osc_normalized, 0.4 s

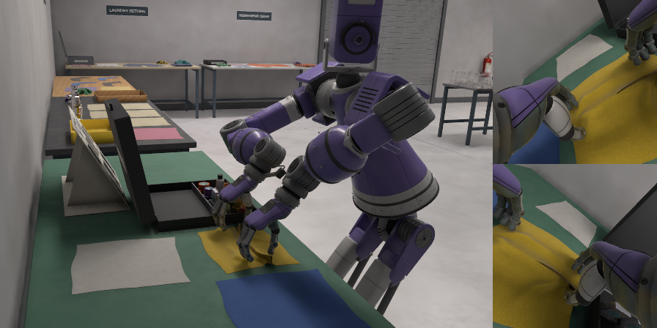R 446 62 30, 0 0 -100, 100 2 0, 47, tips 14 15 124, 22 78 126, 4 77 125, -13 78 122. L 442 237 29, 0 0 -100, -100 -2 0, 47, tips 15 -16 124, 21 -78 126, 4 -77 125, -13 -78 121. Base. Camera 854 1246 556, -33 -90 -27, -94 34 3

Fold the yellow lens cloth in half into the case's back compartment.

[0.010, -0.002, -0.037, 0.000, 0.000, 0.000, 0.04, 0.006, 0.008, 0.003, -0.006, -0.008, -0.006, 0.000, 0.000, 0.000, 0.000, 0.000, 0.000, 0.009, 0.003, -0.039, -0.007, 0.018, 0.001, 0.05, 0.000, 0.000, 0.000, -0.006, 0.007, -0.006, 0.000, 0.000, 0.000, 0.000, 0.000, 0.000, 0.000, 0.000, 0.000]
